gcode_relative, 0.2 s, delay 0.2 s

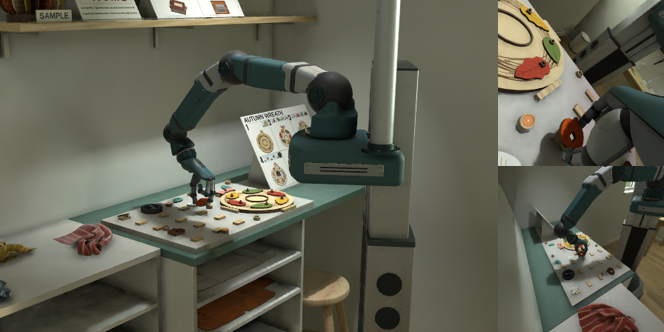R 451 -310 60, 6 13 -99, -89 45 1, 21, tips 15 22 124, 15 71 125, 6 44 68. Base. Camera 65 1711 676, 11 -96 -24, -99 -12 0

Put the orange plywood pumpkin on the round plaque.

G91 G1 X-15.7 Y-5.2 Z7.9 A1.6 B-9.0 C8.1 S5.2
